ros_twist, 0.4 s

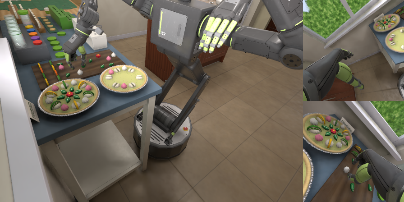R 532 -190 917, 0 -1 -100, 100 -2 0, 20, tips 15 23 124, 15 72 125, 7 44 74, -10 40 66, -21 39 60. L 297 307 1145, 0 0 -100, -100 0 0, 96, tips 15 12 123, 21 -106 124, 4 -106 125, -13 -107 122, -28 -104 102. Base. Camera 809 503 1339, -57 -47 -68, -69 72 8

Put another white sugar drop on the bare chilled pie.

right_twist: {linear: {x: -0.003, y: 0.014, z: -0.015}, angular: {x: 0.01, y: -0.02, z: 0.00}}
right_gripper: {position: 0.020}
right_thumb: {thumb_x: 0.000, thumb_y: 0.000, thumb_z: 0.000}
right_index: {index_x: 0.000, index_y: 0.000, index_z: 0.000}
right_middle: {middle_x: 0.000, middle_y: 0.000, middle_z: 0.000}
right_ring: {ring_x: 0.000, ring_y: 0.000, ring_z: 0.000}
right_little: {little_x: 0.000, little_y: 0.000, little_z: 0.000}
left_twist: {linear: {x: 0.000, y: 0.000, z: 0.000}, angular: {x: 0.00, y: 0.00, z: 0.00}}
left_gripper: {position: 0.096}
left_thumb: {thumb_x: 0.000, thumb_y: 0.000, thumb_z: 0.000}
left_index: {index_x: 0.000, index_y: 0.000, index_z: 0.000}
left_middle: {middle_x: 0.000, middle_y: 0.000, middle_z: 0.000}
left_ring: {ring_x: 0.000, ring_y: 0.000, ring_z: 0.000}
left_little: {little_x: 0.000, little_y: 0.000, little_z: 0.000}
cmd_vel: {linear: {x: 0.000, y: 0.000}, angular: {z: 0.000}}
